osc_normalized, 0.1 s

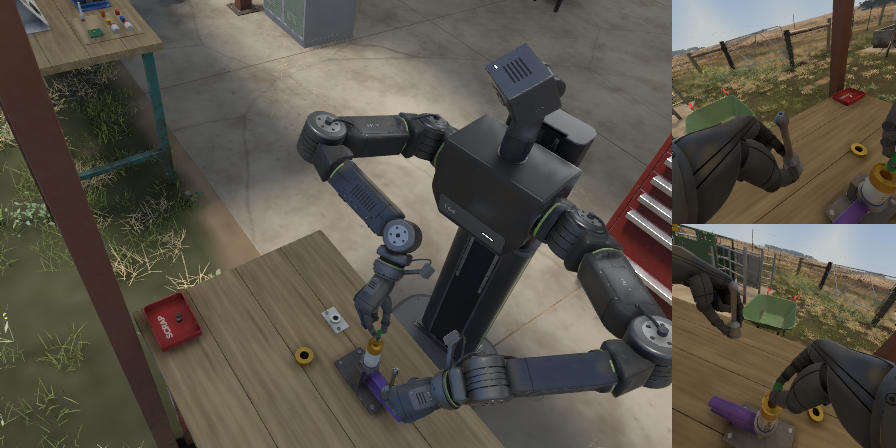R 504 58 1017, 8 44 -89, 98 -18 0, 2, tips 13 28 105, 13 47 106, 6 37 55, -8 35 49, -18 34 44. L 584 166 1029, -15 -44 -88, -95 31 0, 7, tips 12 -26 104, 13 -53 105, 6 -38 53, -8 -36 47, -18 -35 43. Base. Camera 1005 346 1930, -51 -45 -73, -73 68 9

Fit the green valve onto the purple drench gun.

[0.000, -0.004, 0.000, 0.000, 0.000, 0.000, 1.00, 0.000, 0.000, 0.000, 0.000, 0.000, 0.000, 0.000, 0.000, 0.000, 0.000, 0.000, 0.000, 0.000, 0.000, 0.000, 0.000, 0.000, 0.000, 0.000, 0.000, 0.000, 1.00, 0.000, 0.000, 0.000, 0.000, 0.000, 0.000, 0.000, 0.000, 0.000, 0.000, 0.000, 0.000, 0.000, 0.000, 0.000, 0.000, 0.000, 0.000]
